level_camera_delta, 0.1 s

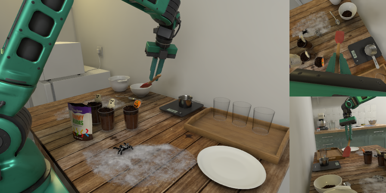R 37 208 864, -22 92 32, 96 14 23, 16. Camera 427, -1 33 94, 100 3 0

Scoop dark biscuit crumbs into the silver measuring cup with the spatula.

R478491553495508496485
